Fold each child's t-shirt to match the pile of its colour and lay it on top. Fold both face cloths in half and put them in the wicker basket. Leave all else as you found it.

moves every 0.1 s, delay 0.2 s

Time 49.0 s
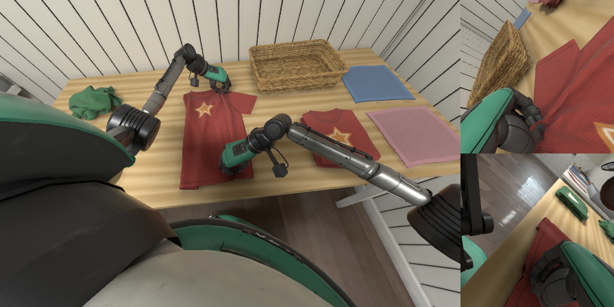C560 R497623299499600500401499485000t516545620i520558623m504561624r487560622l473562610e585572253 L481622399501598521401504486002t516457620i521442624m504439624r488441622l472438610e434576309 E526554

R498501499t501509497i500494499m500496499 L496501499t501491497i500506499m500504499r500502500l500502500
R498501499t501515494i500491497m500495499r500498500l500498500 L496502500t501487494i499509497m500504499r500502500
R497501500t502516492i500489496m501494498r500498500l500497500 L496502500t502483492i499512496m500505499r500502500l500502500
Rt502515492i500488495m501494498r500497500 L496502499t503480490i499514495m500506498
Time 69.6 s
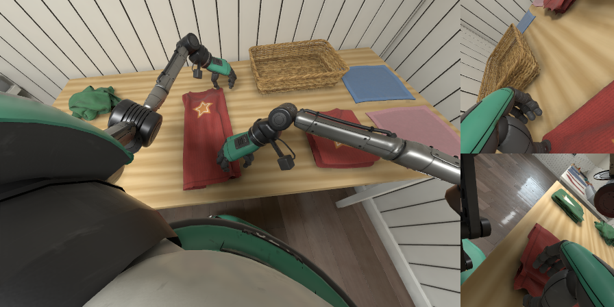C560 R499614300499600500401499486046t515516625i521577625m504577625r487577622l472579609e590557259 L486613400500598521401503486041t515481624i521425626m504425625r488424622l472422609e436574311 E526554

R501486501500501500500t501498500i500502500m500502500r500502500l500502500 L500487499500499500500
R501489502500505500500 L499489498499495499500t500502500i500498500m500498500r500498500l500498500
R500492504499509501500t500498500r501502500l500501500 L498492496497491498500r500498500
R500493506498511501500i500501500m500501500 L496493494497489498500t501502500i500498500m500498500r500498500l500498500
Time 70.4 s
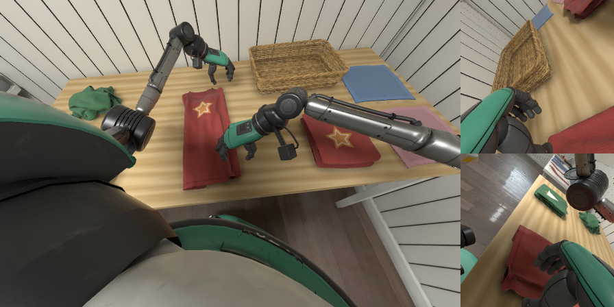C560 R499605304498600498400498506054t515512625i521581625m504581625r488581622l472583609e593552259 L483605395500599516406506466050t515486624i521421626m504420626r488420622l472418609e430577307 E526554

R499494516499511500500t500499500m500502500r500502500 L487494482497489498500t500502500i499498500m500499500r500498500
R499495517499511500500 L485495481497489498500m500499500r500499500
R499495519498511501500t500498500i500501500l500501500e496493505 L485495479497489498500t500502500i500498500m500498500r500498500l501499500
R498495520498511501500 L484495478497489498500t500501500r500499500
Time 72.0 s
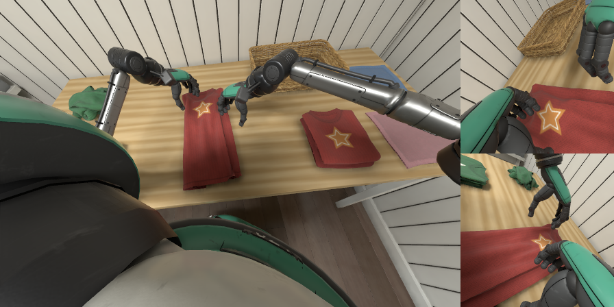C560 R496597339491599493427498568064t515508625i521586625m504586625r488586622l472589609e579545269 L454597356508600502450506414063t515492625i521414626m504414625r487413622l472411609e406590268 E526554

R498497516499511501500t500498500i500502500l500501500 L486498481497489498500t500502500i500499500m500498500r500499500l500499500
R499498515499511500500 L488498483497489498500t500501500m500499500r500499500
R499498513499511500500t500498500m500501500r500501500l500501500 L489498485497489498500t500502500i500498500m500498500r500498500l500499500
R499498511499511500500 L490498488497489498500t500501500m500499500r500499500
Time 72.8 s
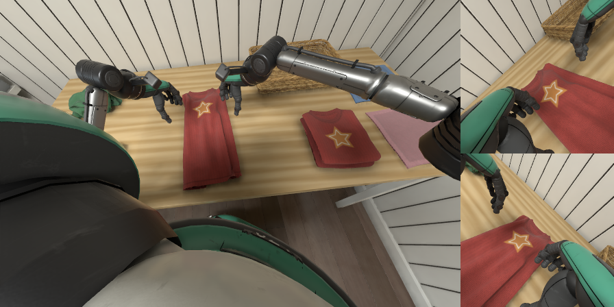C560 R495596350487599493452500588068t515505625i521588625m504588625r488589622l472590609e573541273 L445595343514599498480501402068t515495625i521412626m504411625r487411622l472410609e408594255 E526554

hold
R499501500 L500501500
R497505499 L502505499500500501500
R495509497501500499500i500501500m500501500r500501500 L504510499t500501500r500499500l500498499
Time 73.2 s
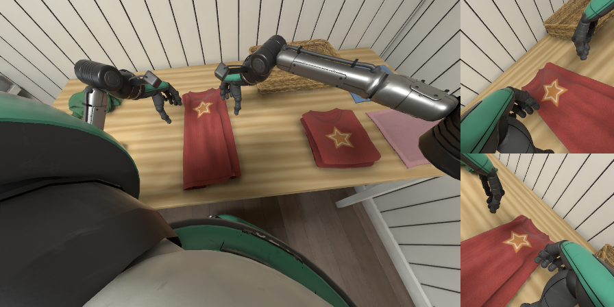C560 R494596350488599493452500588068t515505625i521588625m504588625r488589622l472590609e572541273 L445595343514599498480500402068t515495625i521412626m504411625r487411622l472410609e407594255 E526554

R493513497 L506514499500500501500
R492517497501500499500 L507517498500501502500
R492520496500500498500 L508519498
R491520496t500499500l500502499e492517499 L508520498501500501500i500499500m500499500
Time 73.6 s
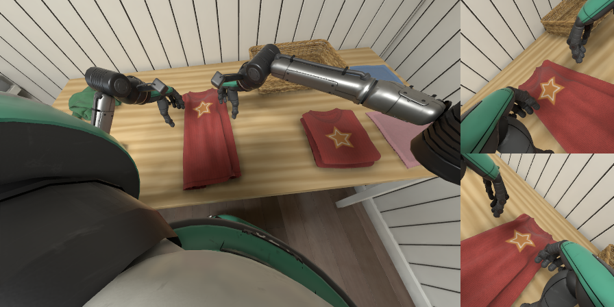C560 R492601349489599495452499588069t515505625i521589625m504589625r488589622l472590609e570544273 L447601342512599497480500402069t515495625i521412626m504411625r487410622l473412609e408594252 E526554

R491520497501500499500e492522498 L508520498501500501500
R493520497e492522497 L507519499500500502500
R495517498501500499500e493515497 L505517499
R496515498501500499500e494510499 L503516499500500501500
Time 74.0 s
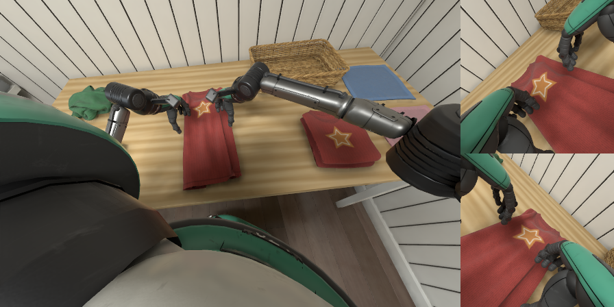C560 R488610348491599495452500588070t515504625i521589625m504589625r488589622l473588609e567552272 L450610342509600498480500402070t515495625i521411626m504411625r487410622l473412609e410595248 E526554

R498513499e496509499 L501514499
R499512499e497511498 L500512500
R500510500e497511497 L500511500
R500511500e496511497 L500510500
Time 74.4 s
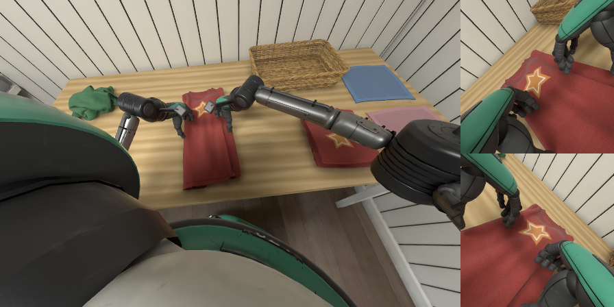C560 R487616348492600496452500588070t515504625i521589625m504589625r488589622l473588609e565556272 L451616342509600498480499402070t515495625i521411626m504411625r487410622l473412609e411595246 E526554

R501510500e497508498 L500509500
R500509499 L500508500
R500506500 L500507499
R500505500 L500505499
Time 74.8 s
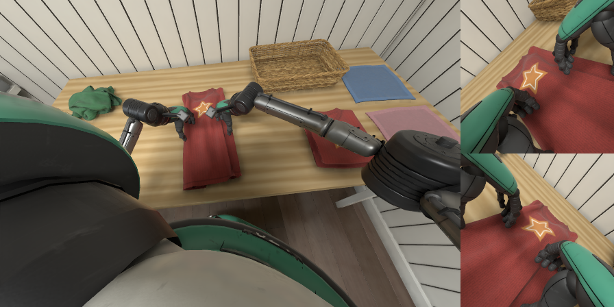C560 R487621347492600496452500588070t515504625i522589625m504589625r488589622l473588609e564560270 L451620342509600498480500402070t515495625i521411626m504411625r487410622l473412609e411595244 E526554

L500504500
R500503500 L500503500
Rm500501501
hold
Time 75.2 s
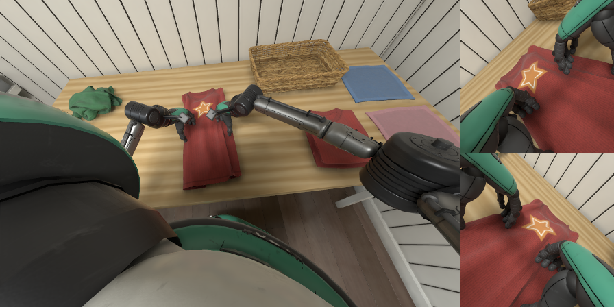C560 R487621348491600496452499588070t515504625i522589625m504589625r488589622l473588609e563560271 L451621342509600499480501402070t515495625i521411626m504410625r487410622l473412609e411596244 E526554

Rr500501499
Rt501501500
L500502500499500500500
Rt501501499 Li500500499
Rm500502500
Rm500502501 Lr501499500
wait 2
Rt500502501i499498500m500500501r500498501l499502500 Lt500499500i500502501m500502501r500502500l499498500
Rt500503501 Lt500496500i500505501r499507500l499503500
Ri500499500 Lt501490500i500507500m500503500
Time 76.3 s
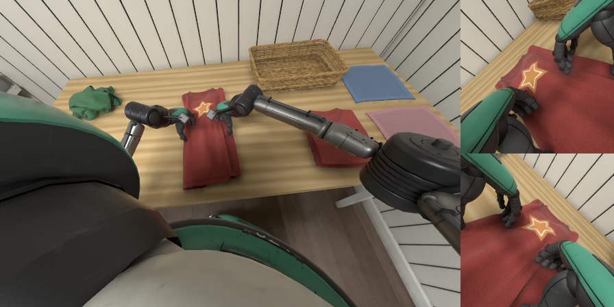C560 R487621348491600497452499588070t515504624i521589625m504589625r488590621l473588609e563560271 L451621342509600499480501402070t515495625i521411625m504410625r488410622l473412609e411596244 E526554

R500503499499500499500r500499500 Lt501485500i500509500m500504500r500505500
Rt500503500i500497500m500498500r500499500l500498500 Lt501485499i500509500m500506500r500505500l500503500
Rt500504500m500499500r500494500l500494500 Li500508500m500508500r500507500l500505500
Rt500513499i500493500m500496499r500494500 Li500506499m500509500r500509500l500508500
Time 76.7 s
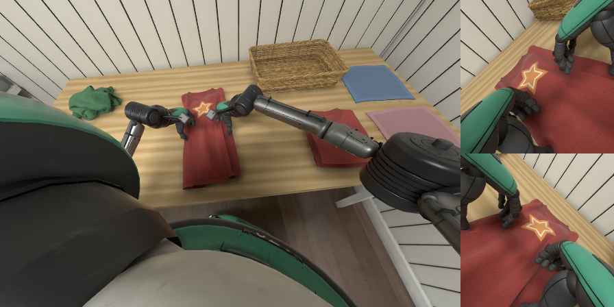C560 R487621348492600497452499588067t515506624i521588625m504588626r488588622l472590609e563560271 L451621342509600499480501402053t516484625i521419625m504413625r488416622l472415610e411596243 E526554

Rt501521498i500489500m500493499r500494500l500496500 Lt500499500i500505500m500508500r500508500l500508500
Rt501521497i500489499m500492499r500495500l500497500 Li500503500r500506500l500506500
Rt500513498i500491499m500492500r500493500l500494500 Lt499503500i500499500m500502500r500501500l500501500
Rt499503500m500492501r500491500l500492500 Lt499507500i500494500m500498500r500495500l500494500
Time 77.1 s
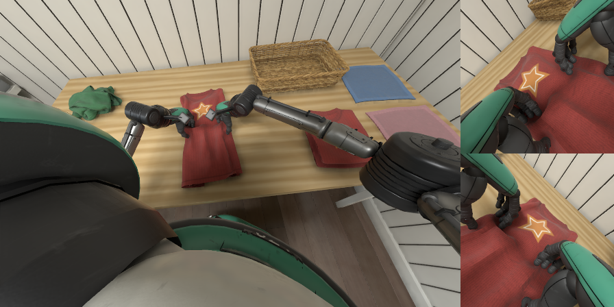C560 R487621348492600497452499588045t516521623i521578625m504584624r488582622l472583609e563560271 L451621342509600499480501402039t516478624i521427625m504421625r488426622l472424610e411596243 E526554

Rt499498501i500497500r500492500l500492500 Lt499510500i500491500m500496500r500490500l501492500
Rt499496501m500495500r500494500l500494500 L500502499t500509501i500492501m500496501r500491500l501493500
Rm500496500r500495500l500495500 Li500494500m500496501r500493500l500495499
R501503500t500497501 Lt500502500i500495500m500496501r500495500
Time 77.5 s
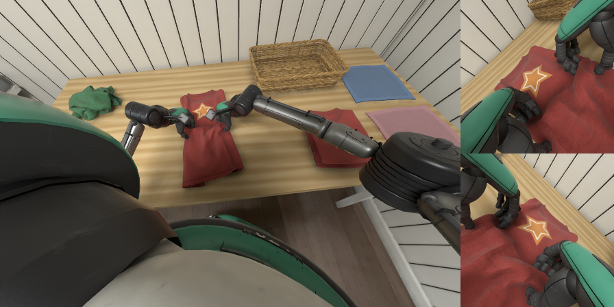C560 R487621348492600497452499588032t516527623i521572625m504576625r488573622l472574609e563560271 L451621342509600499480500402050t515485624i521421625m504420624r488420622l473419610e412596243 E526554

Rt500497501
Rr500498500 Lm500497501l500499500
Ri500501501 Lt500498500i500501500m500500501r500501500l500502500
Rt500496501i500502501m500501501r500501500l500502500 Lt500496500r500507500l500505500
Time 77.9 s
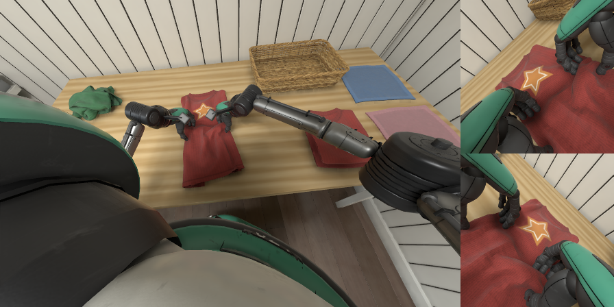C560 R487621348492600497452499588034t515524624i521571625m504573625r488569622l472570609e563560271 L451621342509600499480501402056t515488624i521416625m504418625r488415622l472415609e412596243 E526554

Rt500493501i500506501m500504501r500507500l500507500 Lt501489499i500505500m500502500
Rt499490500i500508500m500506500r500511500l500511500 Lt501483498i500509500m500504500r500506500l500503500
Rt499491500i500507500m500507501r500511500l500510500 Lt501487498r500504500l500503500
Rt499492500i500506500m499506501r500509499 Lt500494499m500505500r500505500l500504500
Rt500494500m499505501 Lt499500500i500503499m500505500r500506500l500506500
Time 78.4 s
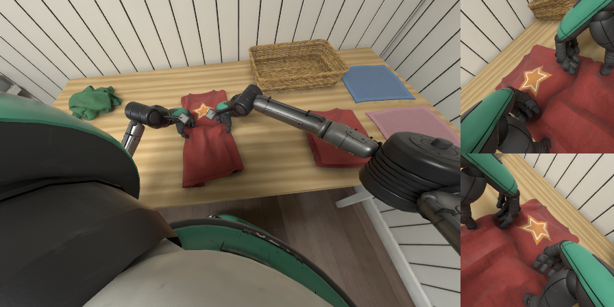C560 R487621348492600496452499588047t515516624i521579625m504578625r488578622l472581609e563560271 L451621342509600499480501402036t516473623i521424625m504421625r488423622l472421609e411596243 E526554

Lt499502501r500505500l500505500
Rt500501500i500499500m500501501r500498500l500498500 Lt499503501i500501500r500504500
Rt500506500i500498500r500492500l500494500 Lt500504501i500499501r500501500l500500501
Rt501514499i500494499m500497500 Lt500507501i500497501m500499501r500496500l500496501
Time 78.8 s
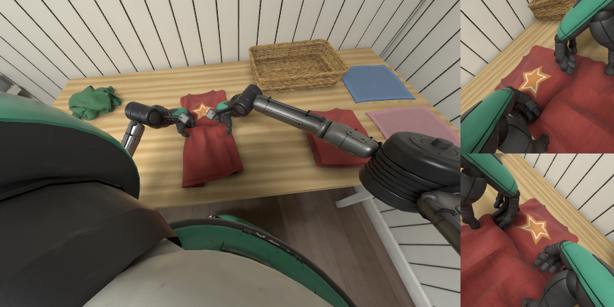C560 R487621348492600496452499588054t515512624i521581626m504580625r488583621l472582609e563560271 L451621342509600499480501402034t515474623i521427625m504424624r488428622l472427609e411596243 E526554

Rt501521497i500491499m500495499 Lt500509501i500496500m500498501r500493500l500493500
Ri500491499m500494499r500497500l500498500 Li500496500m500498501
Rt500508499m500495500r500495500l500496500 Li500496500m500498501r500495500
Rt500499501m500496501r500494500l501495500 Lm500497501
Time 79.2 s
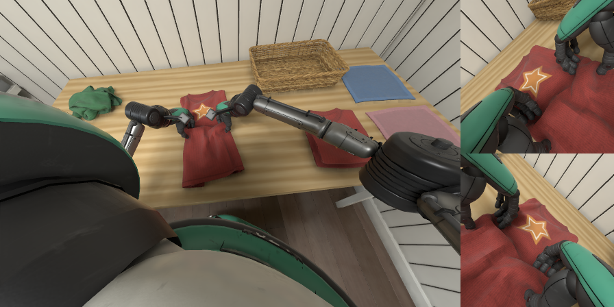C560 R487621348492600496452499588029t516531622i521573625m504576624r488575621l472577609e563560271 L451621342509600499480501402044t515483624i521424625m504424625r488423622l472421609e412596243 E526554

Rt499496501m500497501r500494500l501495500 Lr500497500
Rl500496500 Lt500498500i500501500m500500501r500501500l500502500
Rt499495501i500501501m500500501r500500501l500499500 Lt500495499i500502500r500507500l500506500
Rt500492502i500503501m500502501r500505501l500504500 Lt500490499i500504500m500502500
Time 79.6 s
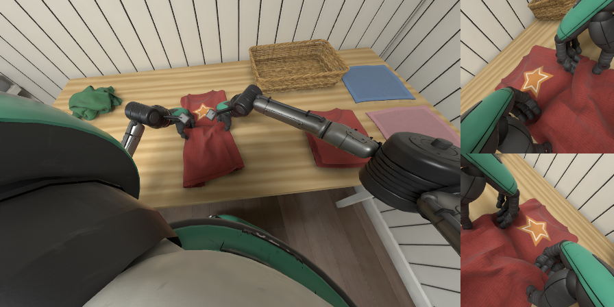C560 R487621348492600497452499588027t516530623i521571624m504572625r488569621l473571609e563560271 L451621342509600499480501402046t515484625i521422625m504423625r488421622l472420609e412596243 E526554

Rt500490502i500504501m500503501r500507500l500507500 Lt501487498i500506499m500503499l500504500
Rt500491501i500504500m500504501r500507500l500507500 Lt501492499m500503500r500503500l500503500
Rt499492500i500504500r500505500l500504500 Lt500497500i500503500r500503500l500503500
Rt499493500m500504501r500502500 Lt500501501m500502501r500504500l500503500
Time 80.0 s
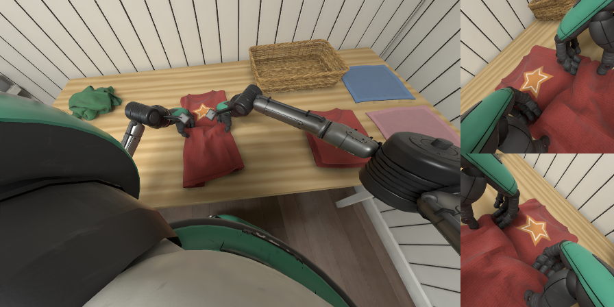C560 R487621348492600496452499588037t516522624i521574625m504573625r488575622l472577609e563560271 L451621342509600499480501402030t516472623i521428625m504426624r488428622l472426609e411596243 E526554

Rm500504501 Lt499502501l500503500
Rt499500500i500499500m500501501r500498500l500498500 Lm500502500r500503500
Rt500506500i500498500r500493500l500494500 Lt500502500r499500500l501500500
Rt501513498i500494499m500498500 Lt500504500i500499500m500501500r500497500l500497500
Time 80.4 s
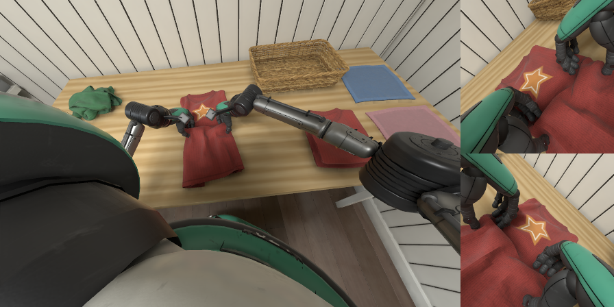C560 R487621348492600496452499588043t515517624i521576625m504574625r488576622l472578609e563560271 L451621342509600499480501402030t515473624i521429625m504427625r488432622l472430609e411596244 E526554

Rt502519496i500491498m500496499 Lt500506500i500498500m500500501r500495500l500495500
Rt502520495i500490498m500494499r500497500l500497500 Lt500503500i500501500m500501500r500498500l500498500
Rt501514496i500492499m500494499r500497500l500497500 Lt500497500i500501500m500499500r500503500l500503500
Rt500505499i500496500r500496500l500496500 Lt500491499i500503500m500501500
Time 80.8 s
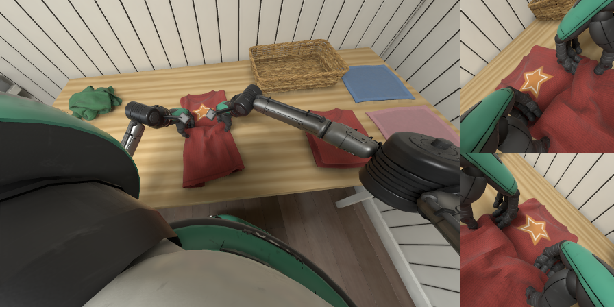C560 R487621348492600496452499588020t517535621i521567624m504571624r488570622l472572609e563560271 L451621342509600499480501402035t515478624i521428625m504427625r487429622l472426609e411596243 E526554

Rt499498502i500499501m500497501r500496500l500496500 Lt501486498i500505499m500502500
Rt499495503r500496500l500496500 Lt501485497i500507499m500504500
Rt499495502m500498501r500496500l500497500 Lt501484495i500509498m500505499r500502500l500502500
Rt499497501m500498500r500496500l500497500 Lt501487495i499509498m500506499r500503500l500503500
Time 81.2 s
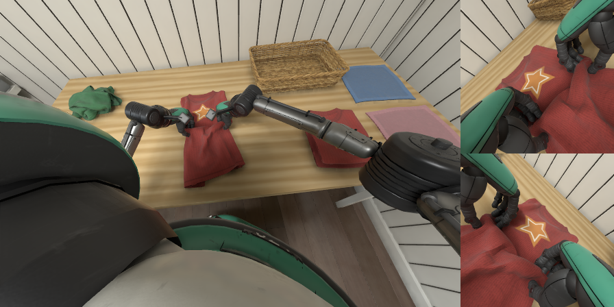C560 R487621348492600496452499588014t516537622i521564624m504567624r488565622l472567609e563560271 L451621342509600499480500402019t516465622i521433624m504429624r488432622l472430609e411596243 E526554

Rl500497500 Lt501491497r500503500l500504500
Rm500498500 Lt501493498i500506499m500505500
Rt500506499i500497500m500497500 Lt501489496i500509498m500505500r500502500l500502500
Rt501513496i499492498m500495499 Lt502486494i500511497m500506499r500503500l500502500
